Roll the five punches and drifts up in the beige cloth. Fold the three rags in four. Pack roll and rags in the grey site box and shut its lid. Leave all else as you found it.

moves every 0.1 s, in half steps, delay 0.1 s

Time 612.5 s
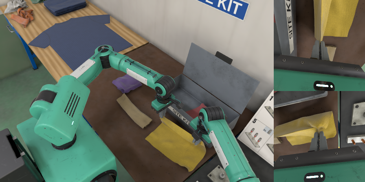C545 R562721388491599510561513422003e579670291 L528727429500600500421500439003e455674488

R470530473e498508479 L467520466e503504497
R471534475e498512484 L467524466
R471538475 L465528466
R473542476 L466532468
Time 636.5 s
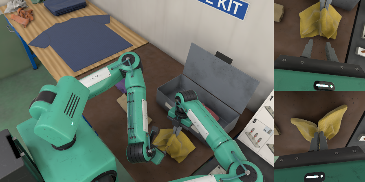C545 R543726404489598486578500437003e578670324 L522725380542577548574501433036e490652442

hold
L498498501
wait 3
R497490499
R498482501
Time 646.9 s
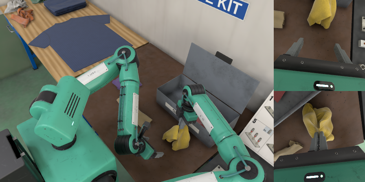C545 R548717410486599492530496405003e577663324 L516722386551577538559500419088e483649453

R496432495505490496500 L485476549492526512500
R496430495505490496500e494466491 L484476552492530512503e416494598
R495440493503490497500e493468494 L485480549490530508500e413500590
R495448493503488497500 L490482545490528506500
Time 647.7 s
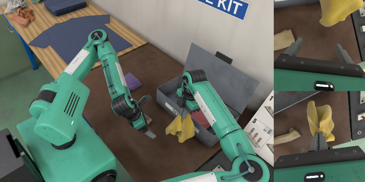C545 R547696407492600496547501412003e576654320 L513715405552585506523493403095e452651485

R496474489504472500500 L501490540490528495500
R496476489504470500500 L503490540489530494504
R496480489506468500500 L505490539490530491500
R496482489506468500500 L504490537492528490500
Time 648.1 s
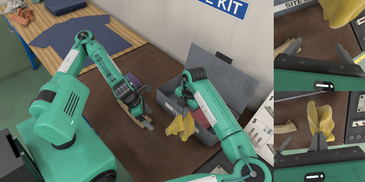C545 R546690405493600499568504427003e576653317 L514713416555582484497483402099e427661498

R496484489506470498500e500498489 L504492531494528490500
R496486489506470498500e500498489 L506494526493528488500
R496490489504472499495e502504493 L507494523492526486500
R496494491504474499500e503506492 L505496519494526485500
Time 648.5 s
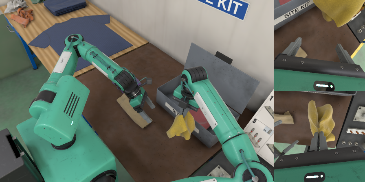C545 R546688403494600501582506443003e576653315 L515712421557576469477479405099e417666501

R496496491506474498500 L506496515493526483500
R496496489506472498500 L505496513495528483500
R494496490506472498500 L505496513495528481500
R494496491506472498500 L507496512496526478500
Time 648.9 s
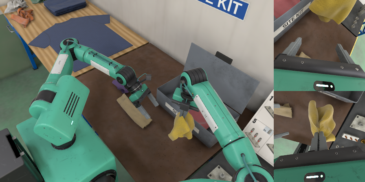C545 R545687401495600504592506461002e577654313 L517711425558567454456478413099e408673503

R496496491505472496500 L506498510495526476500
R496496491505472496500 L504496511495526476500
R494496490505472496500 L504496511497524475500
R494496491503474497500 L506498509497520475500
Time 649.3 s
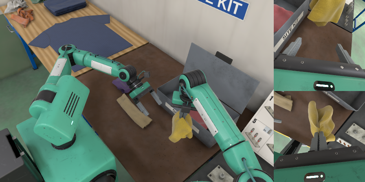C545 R544687399497600507598504482002e577656311 L518710428558554439436484425099e403683503

R494498491503476497500 L505498507497518475500e494542496
R497498493503478497500 L505498507498518477500e499536496
R497498493503484497500e500500494 L502496506499514481500e500538494
R498498494503486497500e500496494 L501496504499512486500
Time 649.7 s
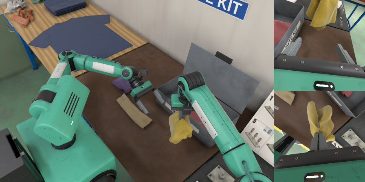C545 R544687398498600509600502500002e578657310 L520710430558542430425495435099e401692503

R496496495502490499500 L501498502498508490500
R497498497500494500500 L502500499499504492500
hold
hold
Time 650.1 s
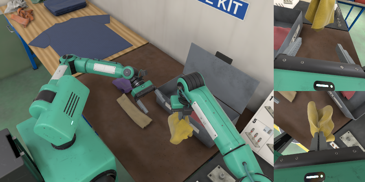C545 R543686397499600510600501507002e578656309 L520710431557537427421500439099e401698502

hold
hold
L497498499
hold
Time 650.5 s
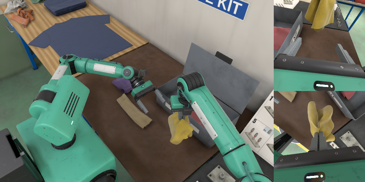C545 R543686397499600509600501507002e578656309 L520710431557537427421500438099e401698502

hold
hold
hold
R499498496
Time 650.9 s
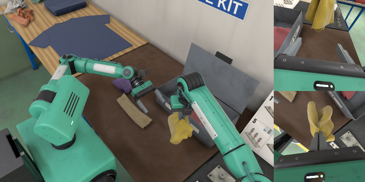C545 R543686397499600509600501507002e578656309 L520710431557537427421500438099e401698502

R500498496 L500498496
hold
hold
hold
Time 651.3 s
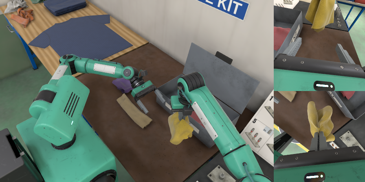C545 R544686397499600509600501507002e578656308 L520710431557537427421500438099e401698502

hold
hold
hold
hold
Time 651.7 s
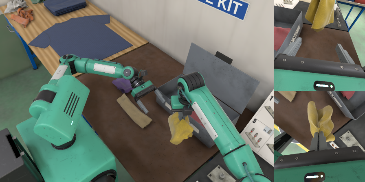C545 R544686397499600509600501507002e578656308 L520710431557537427421500438099e401698502

hold
L504490499503504501500
L511480500503510501500
L521468498503516501500
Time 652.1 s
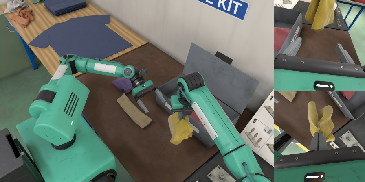C545 R543686397499600509600501507002e578656308 L521709431555538426420500440099e402698502

R499500498 L527458498505522502500e566482500
L533450496506526504500
L536450494505530502500
L536458492505530502500
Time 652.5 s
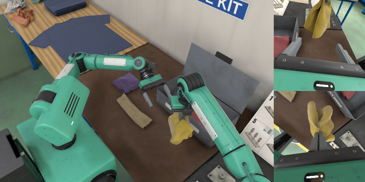C545 R544687397499600509600501507002e578657308 L528700431540541418410500456099e415694502

L535468491505528502500
L532480488504526500500
L530492484504524500500
L532498477504526500500e577488472
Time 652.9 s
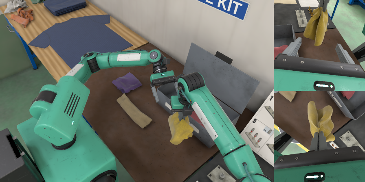C545 R544686397499600509600501507002e578657308 L535694428522544413403500476099e433692498

L537500473504528500500e583486465
L538500470504528500500e583492459
L538500470503526501500e581494455
L532498472500522500500e569492458
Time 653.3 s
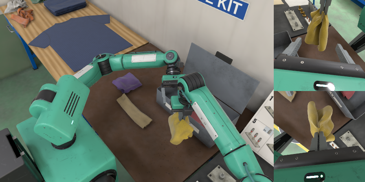C545 R544686397499600509600501507002e578656308 L544694422502547412400500498099e451689490

L525498475500520500500
L518498480502516499500
L512500487502510499500
L504500494
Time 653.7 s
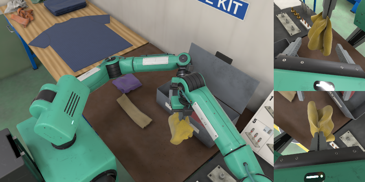C545 R544687397499600510600501507002e578656308 L550694417490547412401500512099e464687481

hold
hold
hold
R497498499
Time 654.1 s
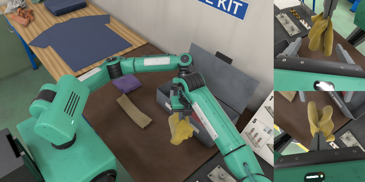C545 R544686397498600510600501507002e578656308 L550695417489547413401500513099e465687480

hold
hold
L496498501
hold
hold
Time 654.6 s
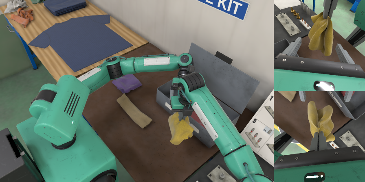C545 R544686397498600510600501507002e578656308 L550695417489547413401500512099e465687480

hold
L493502492
L488506485498500501500
L485508478
L485510474
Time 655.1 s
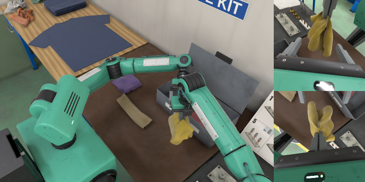C545 R544686397498600510600501507002e578656308 L548696415489547412401500512099e464689481

L488514468
L491516465500500500497e501510497
L495514470e503506497
L495512476e505506496
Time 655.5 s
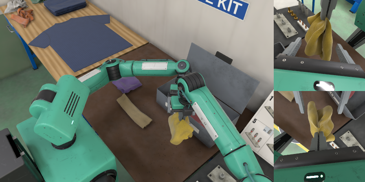C545 R544686397498600510600501507002e578656308 L547699409489547412401500512096e464691481

L497506486
hold
hold
L496498500500500500489
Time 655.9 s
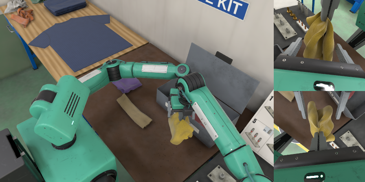C545 R544686397498600510600501507002e578656308 L546701406489547412401500512096e464692481

hold
hold
hold
L498498501500500500481
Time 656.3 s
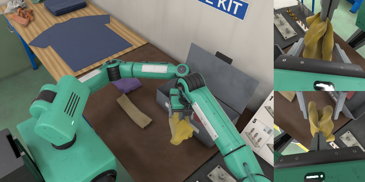C545 R544686397498600510600501507002e578656308 L546701406489547412401500512085e464692481

hold
hold
hold
L497498499500500500490
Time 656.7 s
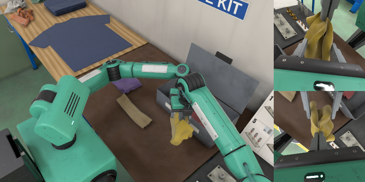C545 R544686397498600510600501507002e578656308 L546701406489547412401499512066e464692481

L497498499500500500490
L497498499500500500492
hold
hold
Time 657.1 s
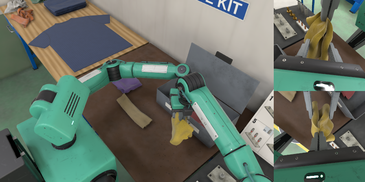C545 R544686397498600510600501507002e578656308 L546701406489547412401499512048e464692481

L497498499499500498503
L497498499499500498490
L498498501500500500490
hold
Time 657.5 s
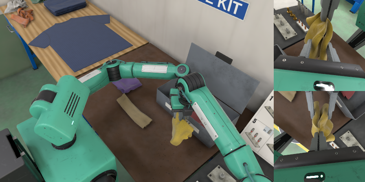C545 R544686397498600510600501507002e578656308 L546701406489546412401500512038e464692481

hold
L496498500500500500490
L496498500500500500490
hold
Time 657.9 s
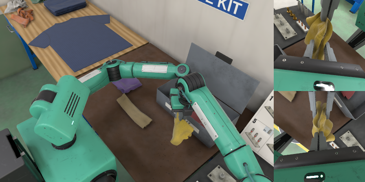C545 R544686397498600510600501507002e578656308 L546701406489546412401499513029e464692481

L497498499502500499503
L497498499502500499493
L497498499500500500490
L498498501500500500490
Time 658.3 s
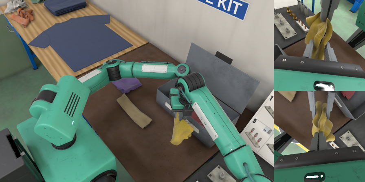C545 R544686397498600510600501507002e578656308 L546701406489547413401500513032e464692481

L498498501500500500490
hold
hold
L497498499499500498490
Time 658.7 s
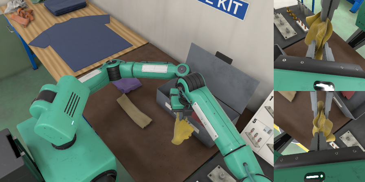C545 R544686397498600510600501507002e578656308 L546701406489547412401499513022e464692481

L497498499499500498490
hold
hold
L498498501500500500494
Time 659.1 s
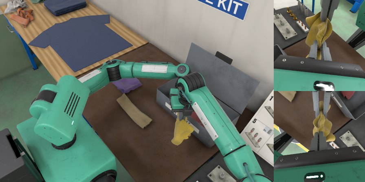C545 R544686397498600510600501507002e578656308 L546701406489547412401500513012e464692481

L498498501500500500494
L497498499500500500495
hold
hold
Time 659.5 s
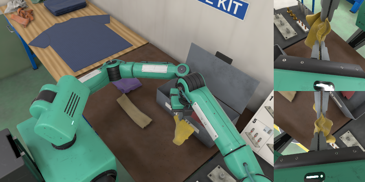C545 R544686397498600510600501507002e578656308 L546701406489547412401500513004e464692481

hold
hold
hold
hold
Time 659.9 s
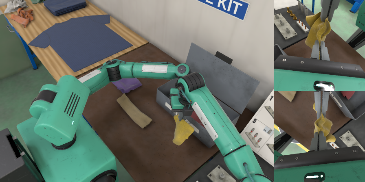C545 R544686397498600509600501507002e578656308 L546701406489547412401500513004e464692481

hold
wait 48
R497498499502500499510
R497498499502500499506
R497498499500500500505
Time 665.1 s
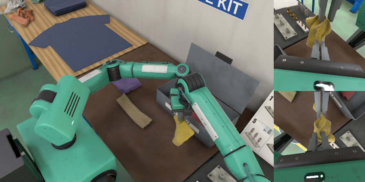C545 R544686397499599510600501507010e578656308 L546701406489547412401500513004e464692481

hold
hold
hold
R498498501500500500511
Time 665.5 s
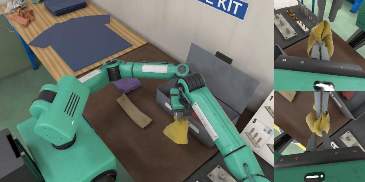C545 R544686397499599510600501507017e578656308 L546701406489547412401500513004e464692481

hold
hold
hold
hold
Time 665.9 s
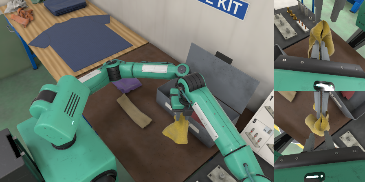C545 R544686397498599510600501507028e578656308 L546701406489547412401500513004e464692481

R497496497
R496486495502502499503 L496498501502500499500
R496470489502504499500 L497498503504498500500
R497460482502508499500 L496496506505498502500
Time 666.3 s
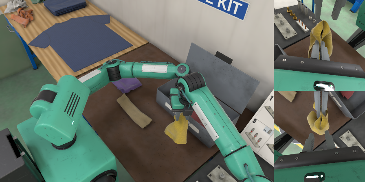C545 R544684395499599511600501505031e577655307 L546701406489548413401500512004e464691481

R498454479504510499500 L497496508507498502500
R499462477504510499500 L497496508509498501500
R500476478504512499500 L495494509510498503500
R501486480504512500500 L493492509510496505500
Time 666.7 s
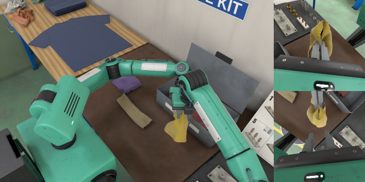C545 R544676391501599514600500497031e577652302 L546700408490553416401497510004e464688481

R502494478506512500500 L491492510513492506500
R502500478506514500500 L490490513517490506500
R504502477506514500500 L490486513521490505500e493458509
R506502476506514500500 L488486513523490504500e492454507
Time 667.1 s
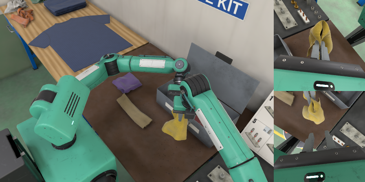C545 R545676386502598518599500487031e576654295 L544698411493563423400492503004e462681483

R506500476506516500500 L487484516526488505500e491450504
R506502476506516500500 L487484516526488507500e492446501
R506504478506516500500e494510464 L487484516526488507500e494452500
R506500478508518499500 L487478516527488504500
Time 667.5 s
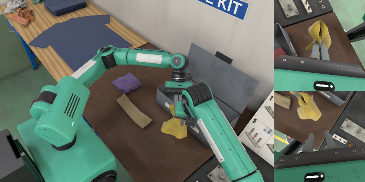C545 R547677381505597523597501476031e576656289 L542695414496576435401489493004e460672484

R503502480508518499500 L486484514526488505500
R502506484506516500500 L486486514524488506500
R502504488506516500500 L489488515523490504500
R500504489508516499500 L491488514522488502500
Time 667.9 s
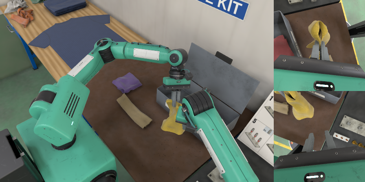C545 R548678377509596528592503462031e574657280 L540692418498588452403488481004e458660484

R500506489508518499500 L490488513521486505500
R500510489508520499500 L487486511520482507500
R498512490511520500500 L488488513522478506500e494456490
R498512490511520500500 L488488513522474506500e493454488
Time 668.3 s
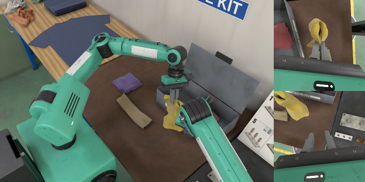C545 R549680375513594532587505451031e573658276 L538690420500594465406488468004e457654482

R498514490510520498500 L488488513522472506500e495460487
R500514494510520498500 L488488513519472505500e497464486
R500514494511520500500 L490488513519472503500
R497514493511518500500 L490490513519472503500
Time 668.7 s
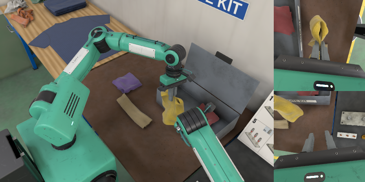C545 R549683373519591538578509438031e572661271 L537687423501598481416491447004e455644480

R497514493511516500500 L490490513516472502500
R498512494511514500500 L491492510513476501500
R497510497508514499500 L493492509513480501500
R497506499506510500500 L494494507509484501500
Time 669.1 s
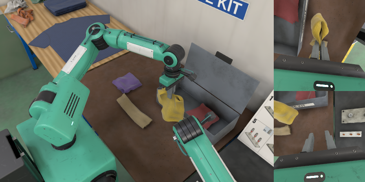C545 R549687371524587542570515430031e571663266 L535686426502600493428497431004e454638477

R497504499504506500500 L494494502506490500500
L494498502504494500500
R497500499
hold
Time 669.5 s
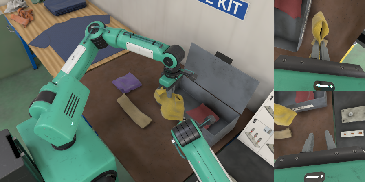C545 R549688371526586544567517428031e570664265 L535685426502600498433500425004e454635476

hold
hold
hold
hold
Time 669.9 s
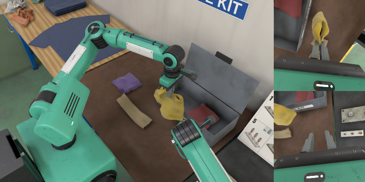C545 R549688371526586544567517428031e570664265 L535685426502600498433500426004e454635476

hold
R496496501
hold
R496498501
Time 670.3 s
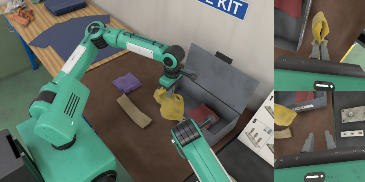C545 R549688371526586543567517428031e570664265 L535685426502600498433500426004e454635476

hold
R496498501
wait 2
R497498499500502500500 L496496500499498498500
R498498501501504502500 L496496500497496499500
R498496501503504503500 L496496501497492499500
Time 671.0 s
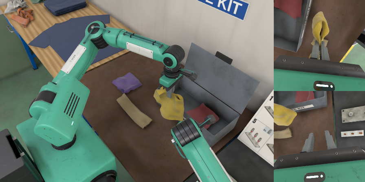C545 R549688371526586543566517427031e570664265 L535685426502600498434500425004e453635476

R498496501504504505500 L496496501500488500500e499492496
R500496500504506509500 L496494500500486500500
R500494500504510511503 L495490498497482499500
R500494500506510510500 L494492500497480499500
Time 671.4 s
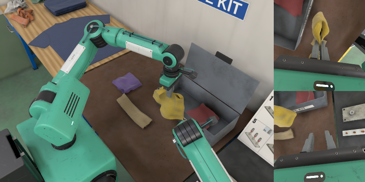C545 R550687371523586545562523425031e570665264 L534684426502600497441499419004e452633476

R501494502507512512500 L494492500497476499500
R503494501506512515500 L494490500497474499500
R503492501507514517500 L494488500497472499500
R503492501507514519500 L493488498497470499500e491486495
